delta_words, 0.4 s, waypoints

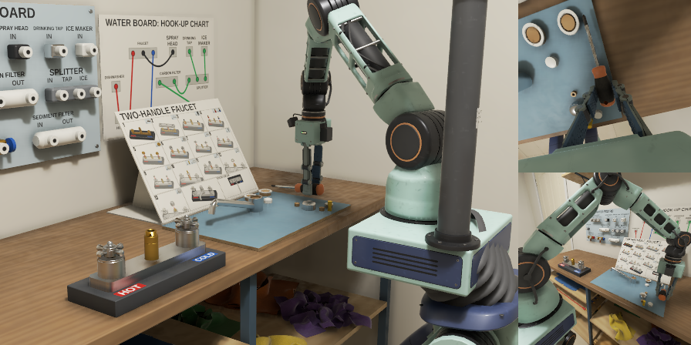R 148 416 1744, 0 100 0, 58 0 82, 32. Base. Camera 467, 0 21 98, 100 -1 0

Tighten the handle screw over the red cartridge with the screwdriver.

R left 6 up 86 near 23 tipnear 1 tipright 1 close 32 B500500500
